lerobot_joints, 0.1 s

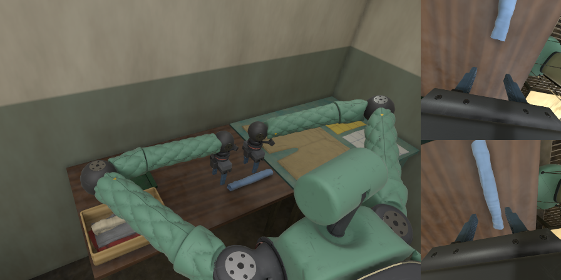R joints 110 41 -116 119 -83 72 -25, 660 -123 114, 1 1 -100, -99 -15 -1, 61. L joints 91 37 -93 120 89 -88 1, 632 52 113, -1 1 -100, -99 -15 0, 61. Torso joints 591. Camera -224 486 1073, 72 -32 -62, -35 -93 7
{"right_j1.pos": 110.3, "right_j2.pos": 40.9, "right_j3.pos": -115.6, "right_j4.pos": 119.5, "right_j5.pos": -83.1, "right_j6.pos": 71.8, "right_j7.pos": -24.6, "right_grip.pos": 55, "left_j1.pos": 91.3, "left_j2.pos": 37.2, "left_j3.pos": -93.0, "left_j4.pos": 120.0, "left_j5.pos": 89.5, "left_j6.pos": -88.2, "left_j7.pos": 1.2, "left_grip.pos": 55, "t1.pos": 591.3}

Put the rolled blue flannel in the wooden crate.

{"right_j1.pos": 110.3, "right_j2.pos": 44.9, "right_j3.pos": -116.5, "right_j4.pos": 119.7, "right_j5.pos": -83.9, "right_j6.pos": 72.5, "right_j7.pos": -28.1, "right_grip.pos": 55, "left_j1.pos": 90.9, "left_j2.pos": 32.7, "left_j3.pos": -93.1, "left_j4.pos": 117.5, "left_j5.pos": 89.1, "left_j6.pos": -87.8, "left_j7.pos": 3.2, "left_grip.pos": 55, "t1.pos": 592.6}
